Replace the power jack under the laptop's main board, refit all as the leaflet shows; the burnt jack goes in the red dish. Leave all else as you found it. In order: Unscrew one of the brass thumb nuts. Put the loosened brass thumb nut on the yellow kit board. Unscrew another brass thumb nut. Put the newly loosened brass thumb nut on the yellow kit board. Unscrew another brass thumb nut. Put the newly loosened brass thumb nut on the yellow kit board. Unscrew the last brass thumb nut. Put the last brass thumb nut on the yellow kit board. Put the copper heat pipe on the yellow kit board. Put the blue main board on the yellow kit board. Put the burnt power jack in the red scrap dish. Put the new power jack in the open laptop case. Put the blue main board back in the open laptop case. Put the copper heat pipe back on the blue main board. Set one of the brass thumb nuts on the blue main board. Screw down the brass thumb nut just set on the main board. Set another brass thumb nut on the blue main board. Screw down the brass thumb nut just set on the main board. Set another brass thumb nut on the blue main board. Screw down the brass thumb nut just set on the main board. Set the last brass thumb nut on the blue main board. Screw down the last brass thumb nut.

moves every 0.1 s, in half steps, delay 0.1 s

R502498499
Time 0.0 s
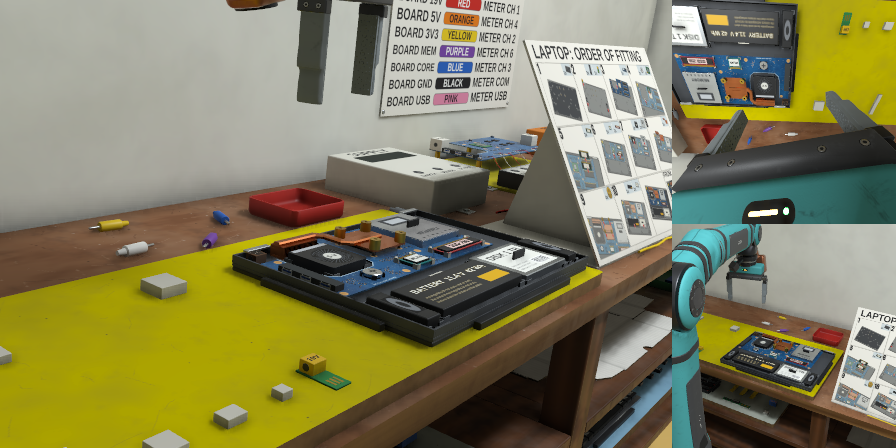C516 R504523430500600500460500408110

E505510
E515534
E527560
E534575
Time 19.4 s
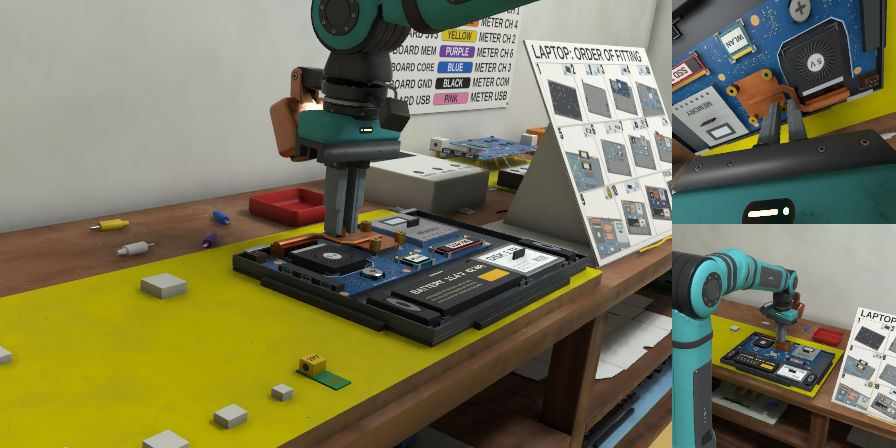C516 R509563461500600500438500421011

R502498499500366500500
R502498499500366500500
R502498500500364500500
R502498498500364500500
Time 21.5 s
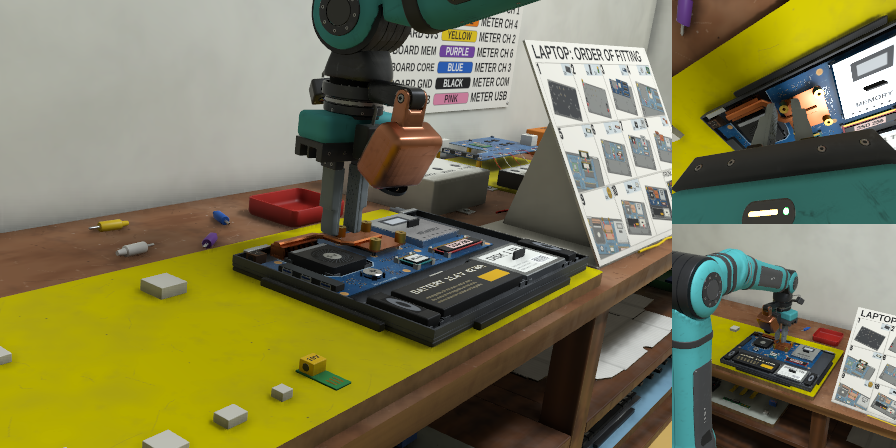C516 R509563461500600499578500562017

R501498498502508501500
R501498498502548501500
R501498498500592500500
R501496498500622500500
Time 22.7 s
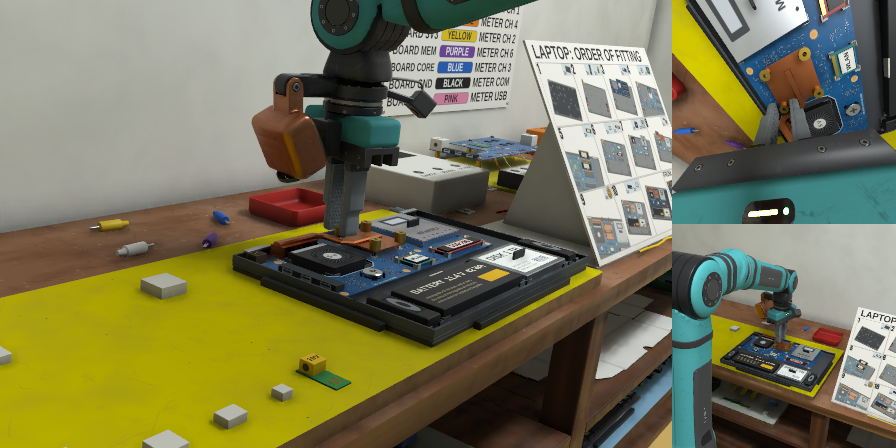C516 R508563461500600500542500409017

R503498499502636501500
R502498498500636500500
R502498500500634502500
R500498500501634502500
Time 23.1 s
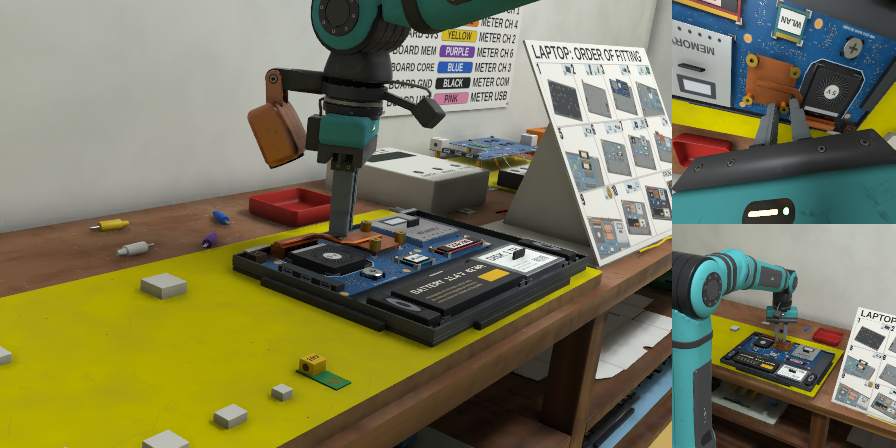C516 R509563461500600500461500408017

R501498497500636500500
R500498497500636500500
R501498498500636500500
R503496499500636500500
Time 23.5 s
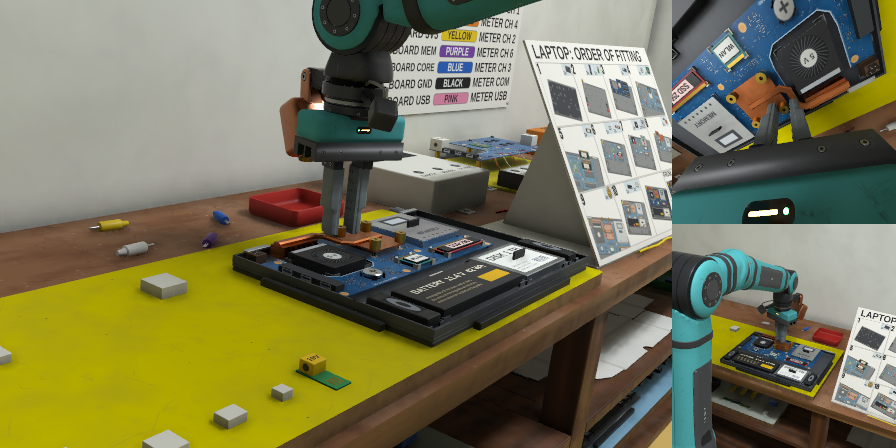C516 R508563461500600500406500467017

R502496499500636500500
R502498498500636498500
R500498500500634498500
R500498500500634500500
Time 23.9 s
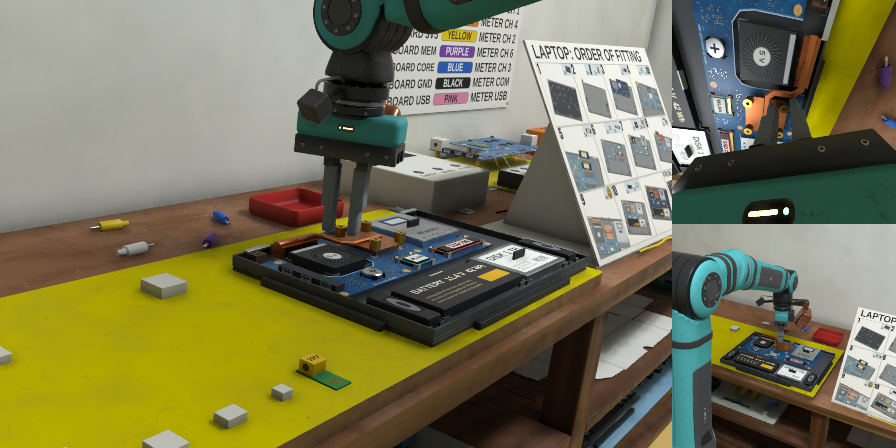C516 R509563461500600500412500548017

R500498500500626500500
R501498499500588500500
R501498498500544500500
hold
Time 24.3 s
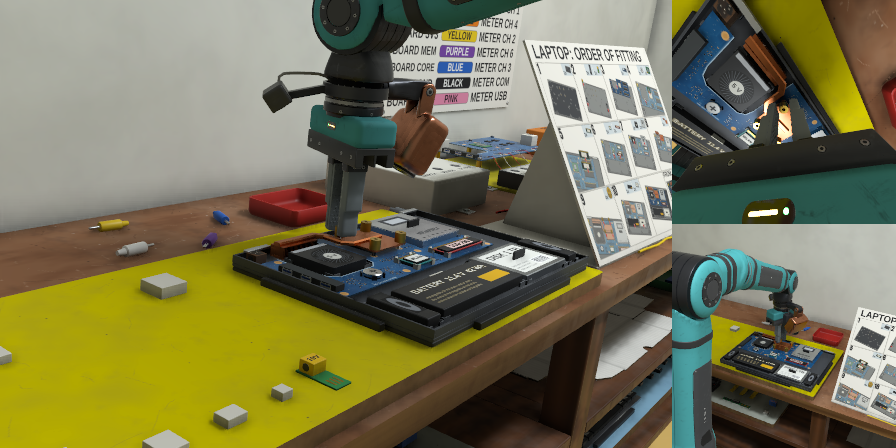C516 R509563461500600500462500592017

R501498498500502500483
hold
hold
hold
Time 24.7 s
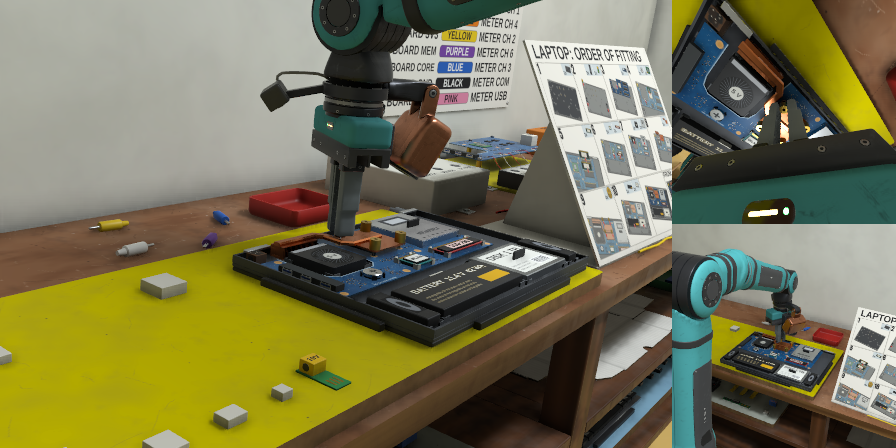C516 R509563461500600500464500593011

R501498498500492500500
R501496498500454500500
R501496498500410500500
R501496498500378500500
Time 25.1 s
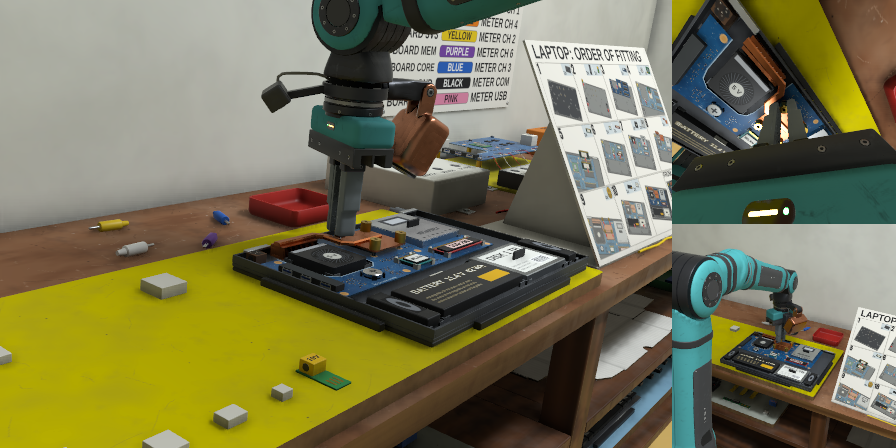C516 R509563461500600500443500582010

R501496498500368500500
R501496499501366501500
R502496499501364502500
R502496499501364502500
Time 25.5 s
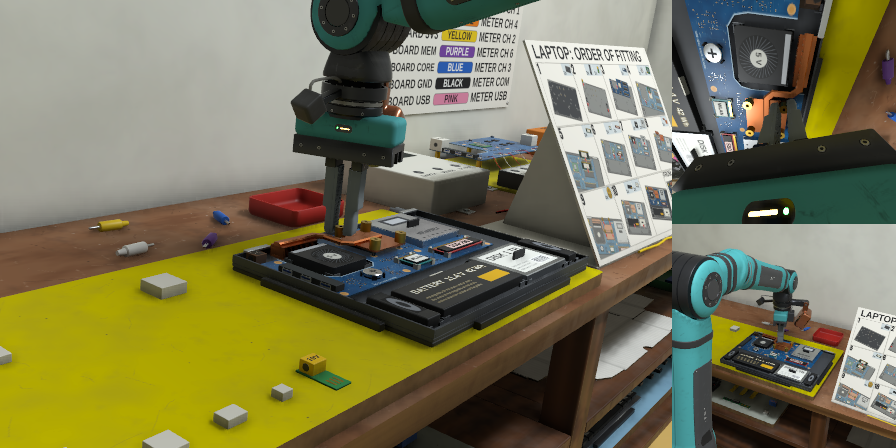C516 R509563461500600500401500514010

R502496500500364500500
R502496498500364500500
R501496498500364500500
R501494498500364500500
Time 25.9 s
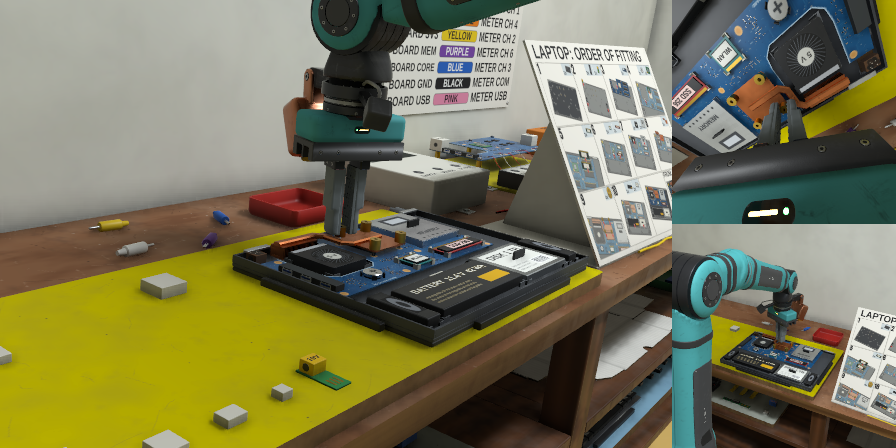C516 R509563461500600500423500436010

R501494498500366500500
R502494499500366500500
R502494499500364500500
R502494500500364500500
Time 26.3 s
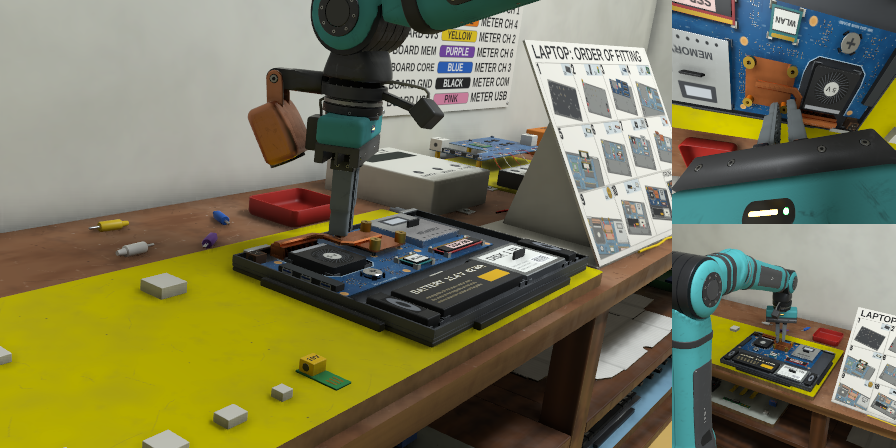C516 R509563461500600500507500400010

R502494498500364500500
R500494498500364500500
R501494498500364500500
R501494498500364500500
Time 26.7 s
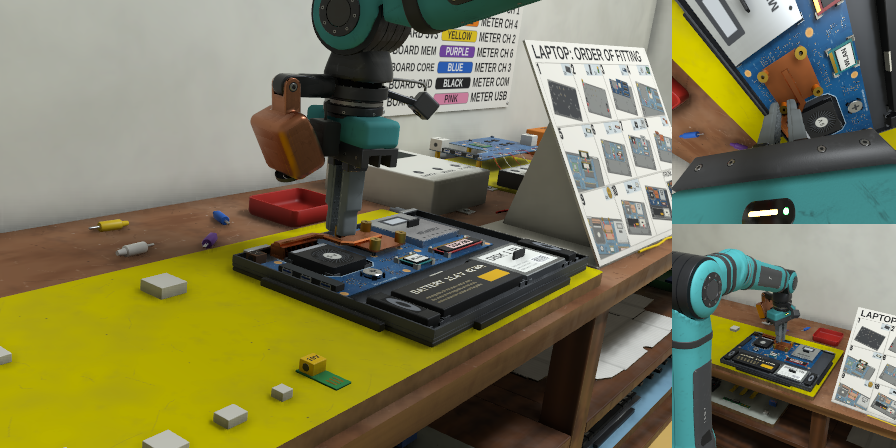C516 R509563461500600501579500438010

R501492499500366500500
R502492499500366500500
R502492499500364500500
R502492498500364498500
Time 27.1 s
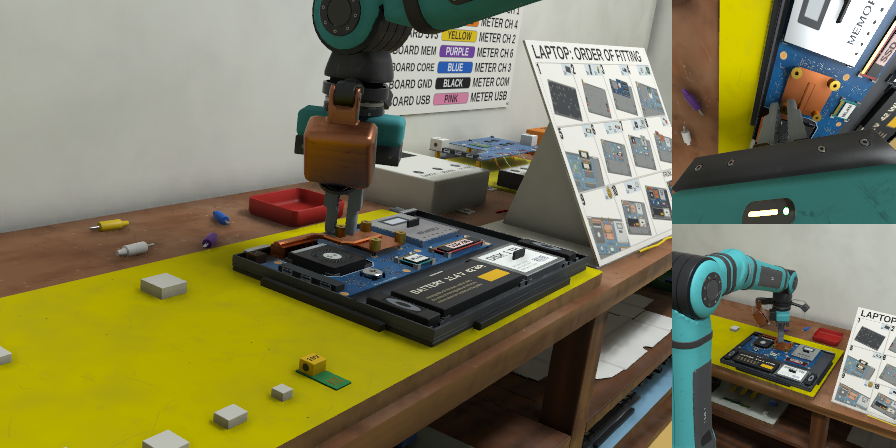C516 R509562461499600500600501506010

R500496498500372498500
R500500500501412498500
R501498498500456500500
R501498498
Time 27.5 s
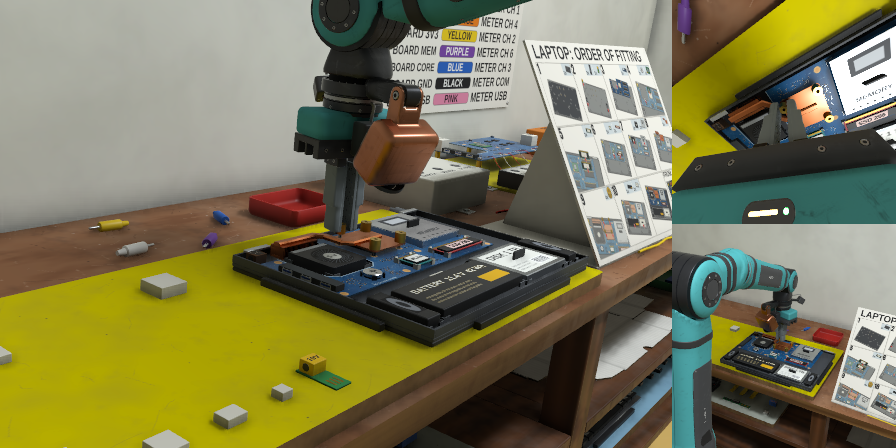C516 R509562461500600500579500561010

hold
hold
R501490498500534500500
R501482498500572500500
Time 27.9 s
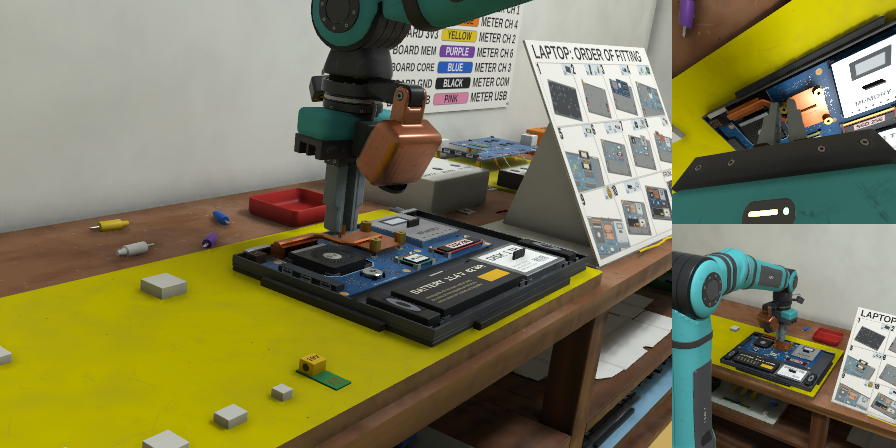C516 R508562461500600500581500558010

R494480501500604500500
R489484503500618500500
R474490508500624500500
R462494511500628502500
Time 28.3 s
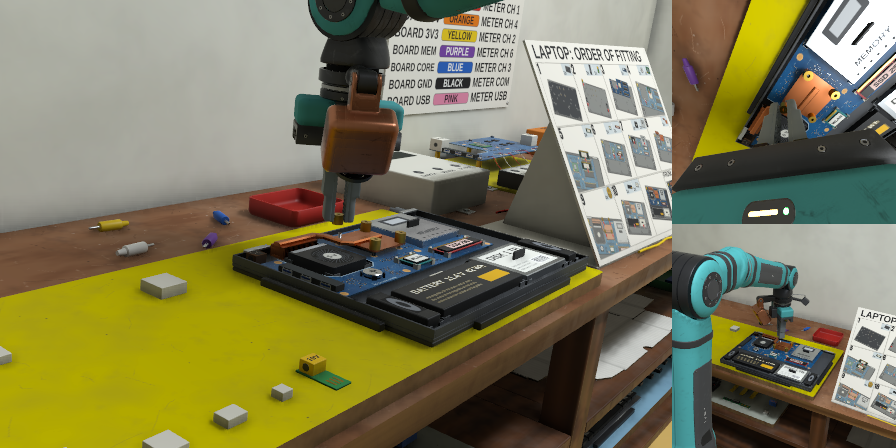C516 R506559462500600500600500493010

R449498515500628502500
R441504518500628500500
R440508519500628500500
R449520516500630500500
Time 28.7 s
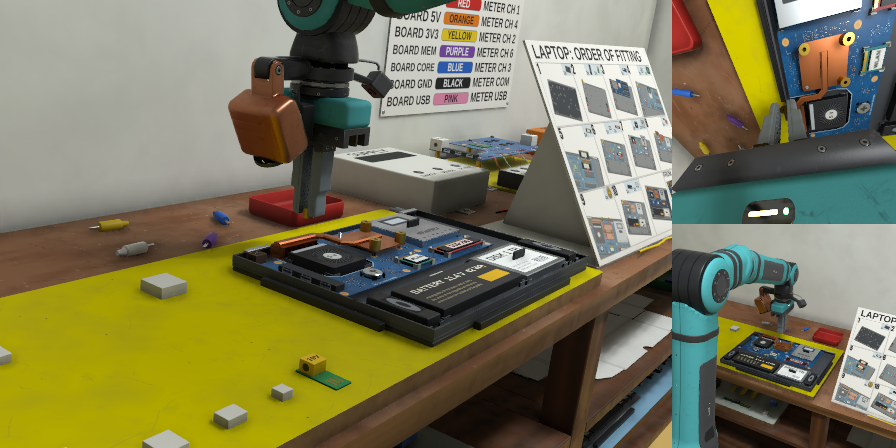C516 R495560465501600500558499418010

R463526513502630501500
R478528506502632501500
R491526503502630501500
R498524500500622500500
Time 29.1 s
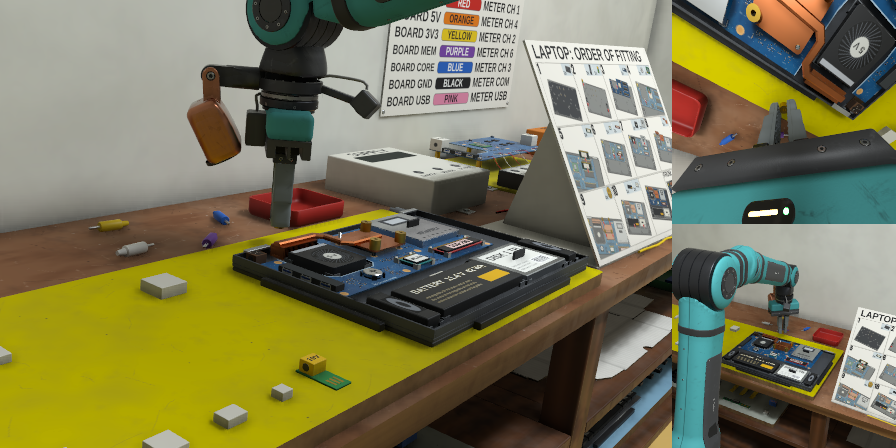C516 R491566467500600500481500402010

R500520500500604502500
R501516498501566502500
R502510499
R502504499502508499500
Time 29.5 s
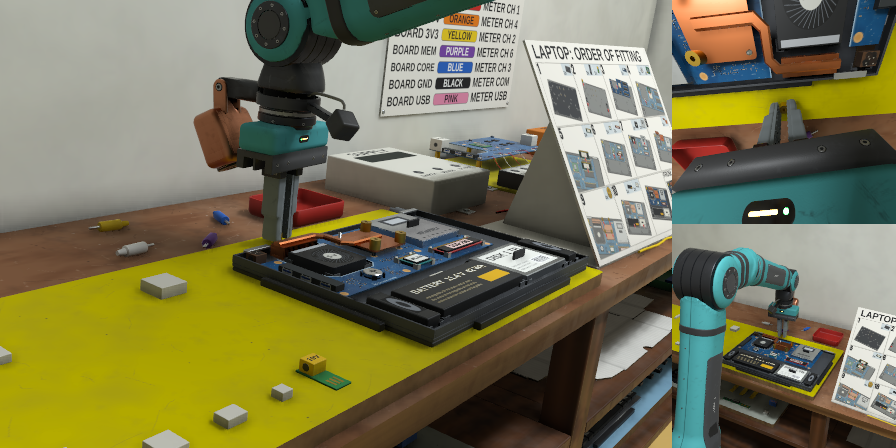C516 R491568467499600500446500416010

R502500499502502499510
R501498497500500500508
R501498497500500500500
hold
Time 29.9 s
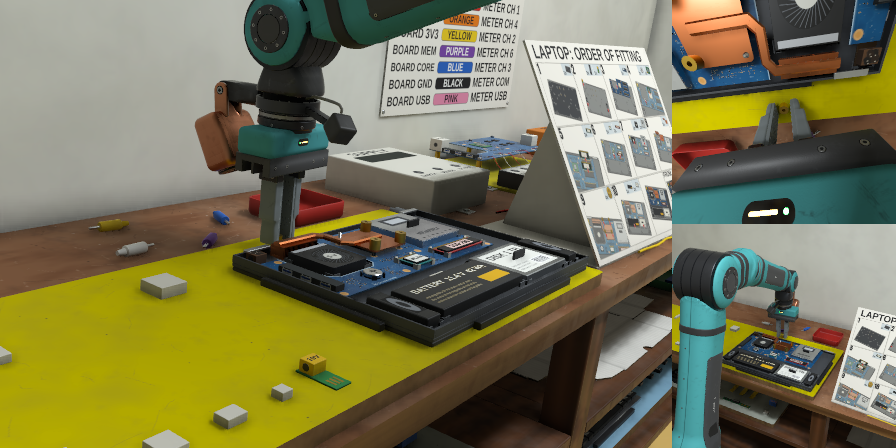C516 R491569467500600500445500416018

R502498499
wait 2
R502496499500506500500
R502488499500544500500
R502478499500586500500
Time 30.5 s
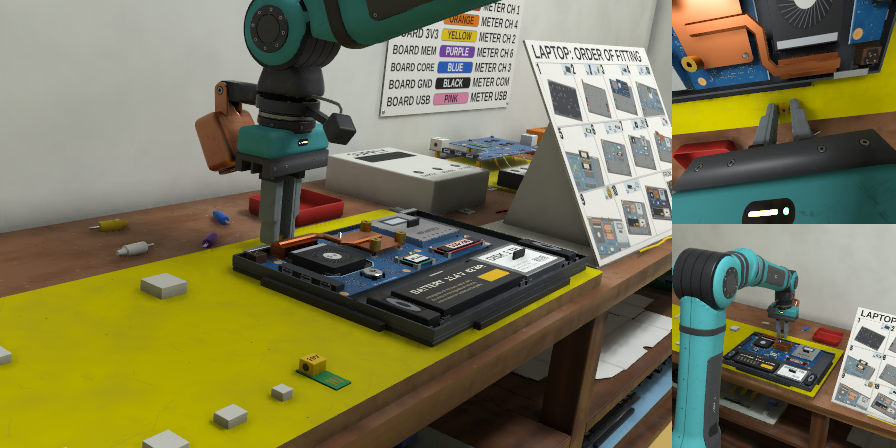C516 R491568467500600500439500420018

R503470498500618500500
R508466497500630500500
R524464496500634500500
R543462493500634500500
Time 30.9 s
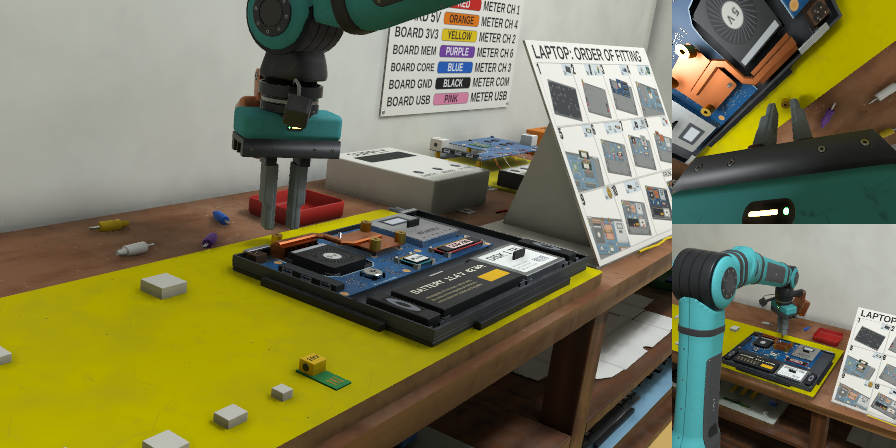C516 R493562466500600500400500494018

R568470491500636500500
R588480488500638500500
R598490487500640500500
R601494487500642500500
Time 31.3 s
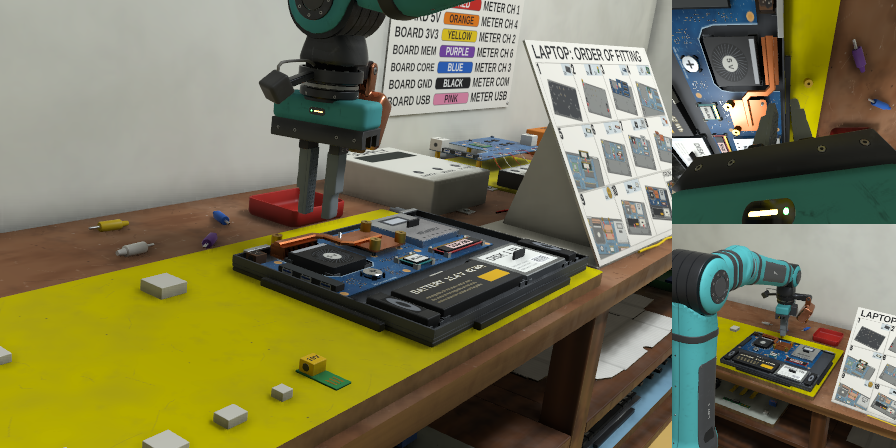C516 R506559465499600500423500563018

R596498488499642498500
R585498488500642497500
R569498491499636497500
R551498493500628498500
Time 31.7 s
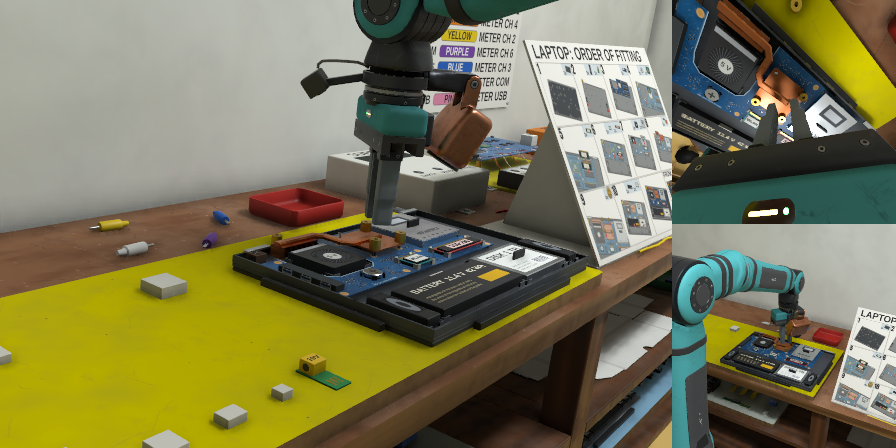C516 R522559463500600500498500600018

R532498497500592500500
R516498497500550500500
hold
hold
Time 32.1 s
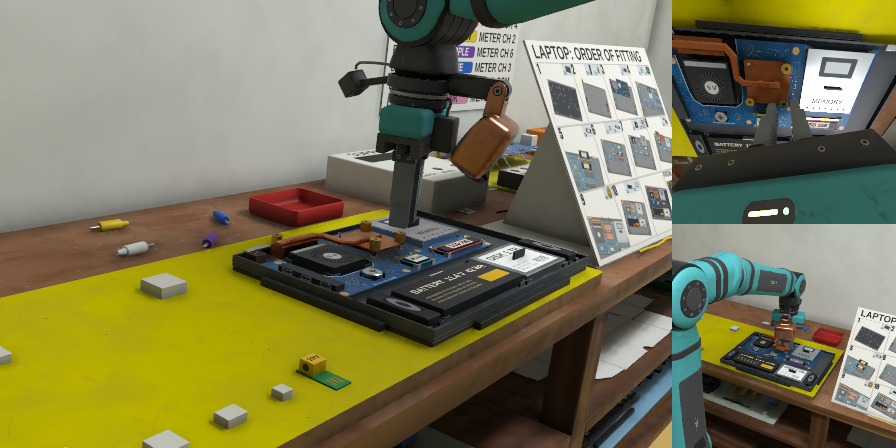C516 R526559463500600500539500592018

hold
R502508499
R502516499
R502520499
R499514498
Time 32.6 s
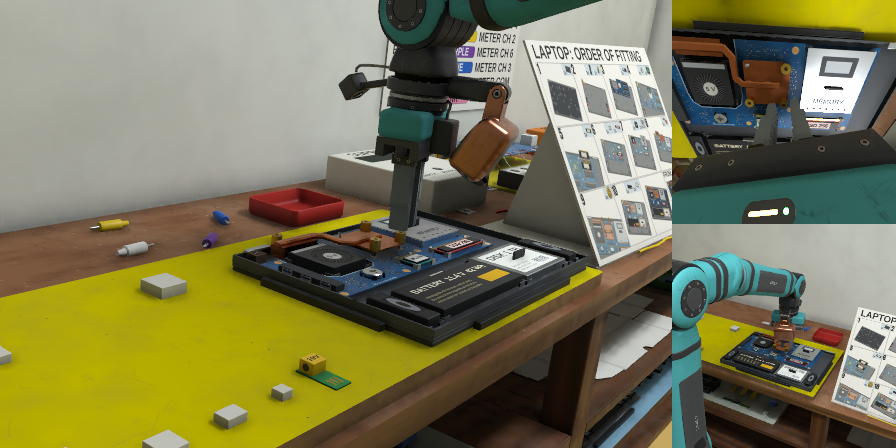C516 R526562463500600500539500592018

R499508498
hold
hold
R502498499500500500481
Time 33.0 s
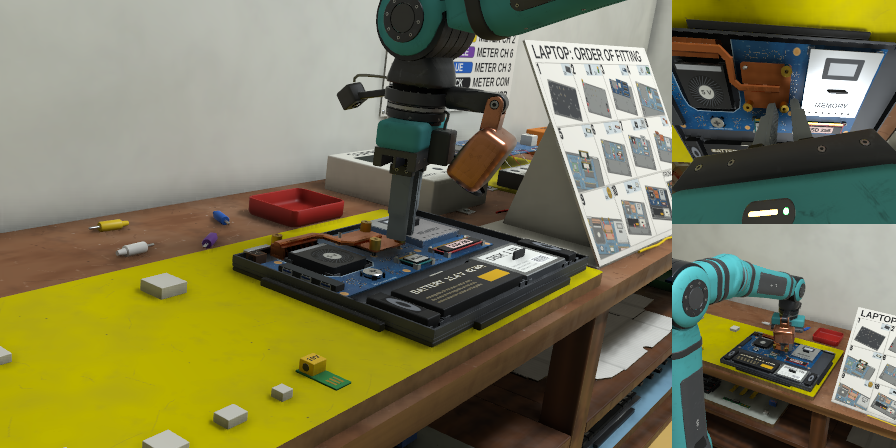C516 R525563463500600500539500592018

hold
hold
hold
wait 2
R502498499500464500500
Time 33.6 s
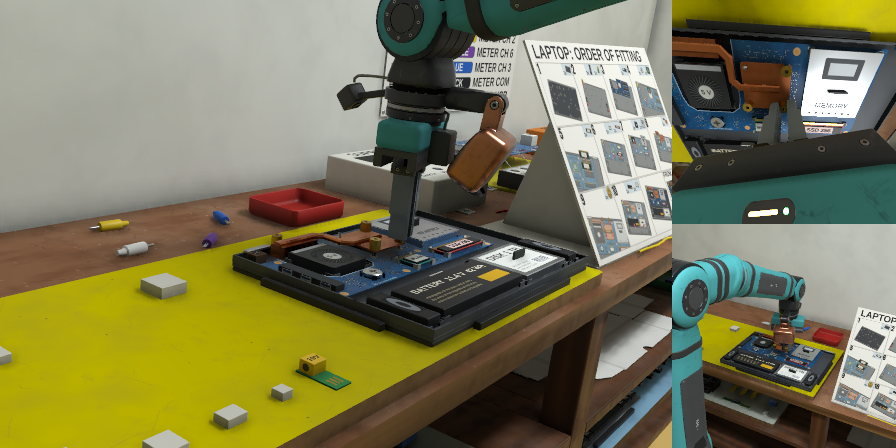C516 R525563463500600500539500592010

R502498499500424500500
R502498499500388500500
R502498498502374500500
R502498498502368500500
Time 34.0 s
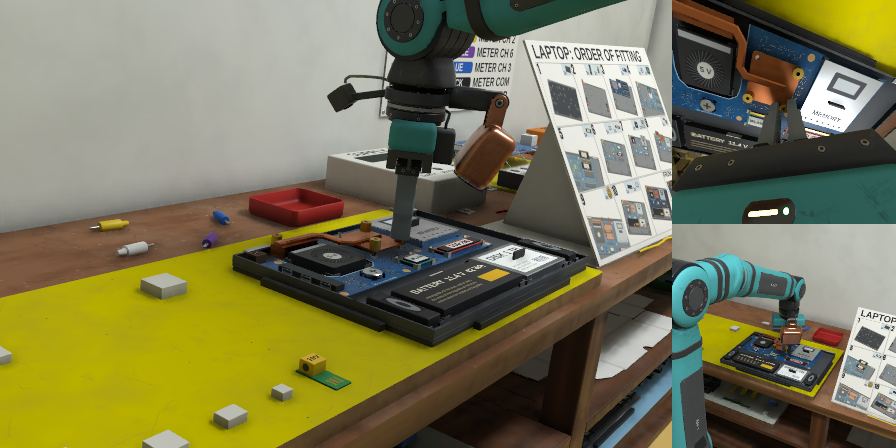C516 R525563463500600499493501600010

R502498498502366500500
R503498499500364500500
R501498498500364500500
R501498499500364500500
